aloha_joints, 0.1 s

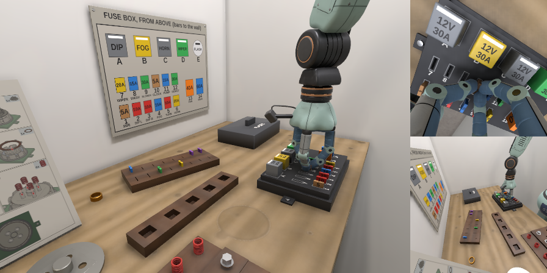R joints 39 17 133 13 24 51, 251 -221 47, 0 0 -100, -21 -98 0, 0, tips 0 -10 145, 5 5 144, -5 5 144. Torso joints 273. Base. Camera 241 308 282, 44 -84 -31, -89 -45 -4
[0.687, 0.290, 2.328, 0.224, 0.421, 0.893, 0.00, 0.000, -0.010, 0.145, 0.005, 0.005, 0.144, -0.005, 0.005, 0.144, 0.273, 0.000, 0.000, 0.000]

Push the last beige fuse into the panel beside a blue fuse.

[0.686, 0.289, 2.329, 0.213, 0.421, 0.906, 0.01, 0.000, -0.012, 0.145, 0.007, 0.006, 0.144, -0.007, 0.006, 0.144, 0.273, 0.000, 0.000, 0.000]
